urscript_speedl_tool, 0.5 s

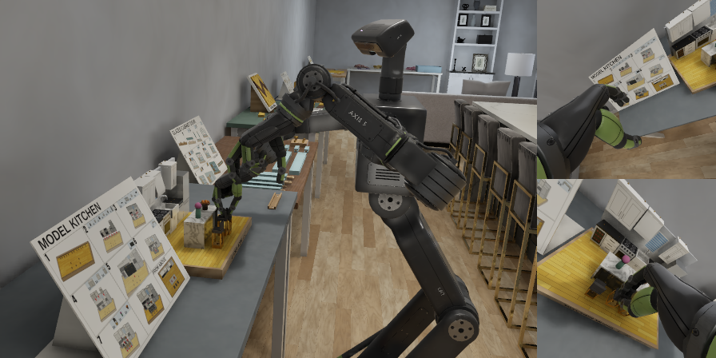R -105 506 1409, -8 100 1, -99 -8 15, 1, tips 15 37 124, 24 53 125, 6 54 125, -10 43 56, -22 42 51. L -10 291 1019, 1 100 0, 100 -1 1, 71, tips 15 -3 125, 24 -90 125, 6 -90 126, -10 -40 66, -22 -39 60. Base. Camera 598, 1 28 96, 100 -4 0

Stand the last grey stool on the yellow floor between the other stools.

speedl(in_tool([0.002, -0.003, 0.006, -0.01, 0.04, 0.12]), a=5) # right
rq_move(255) # right
set_thumb([0.000, 0.000, 0.000]) # right
set_index([0.000, 0.000, 0.000]) # right
set_middle([0.000, 0.000, 0.000]) # right
set_ring([0.000, 0.000, 0.000]) # right
set_little([0.000, 0.000, 0.000]) # right
speedl(in_tool([0.000, 0.000, 0.000, 0.00, 0.00, 0.00]), a=5) # left
rq_move(64) # left
set_thumb([0.000, 0.000, 0.000]) # left
set_index([0.000, 0.000, 0.000]) # left
set_middle([0.000, 0.000, 0.000]) # left
set_ring([0.000, 0.000, 0.000]) # left
set_little([0.000, 0.000, 0.000]) # left
set_base([0.000, 0.000, 0.000])
